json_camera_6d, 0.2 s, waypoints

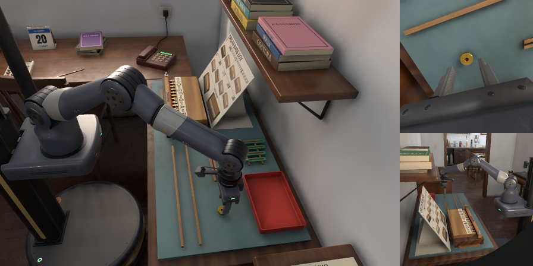R 78 223 877, -5 73 68, -14 -68 72, 46. Base. Camera 830, 4 -73 -68
{"arm": {"position": [0.078, 0.223, 0.877], "rotation": [-0.989, 0.059, -0.133, -0.137, -0.679, 0.721], "gripper": 0.046}, "base": [0.000, 0.000, 0.000]}

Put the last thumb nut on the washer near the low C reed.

{"arm": {"position": [0.077, 0.231, 0.883], "rotation": [-0.990, 0.054, -0.131, -0.132, -0.681, 0.720], "gripper": 0.038}, "base": [0.000, 0.001, 0.000]}
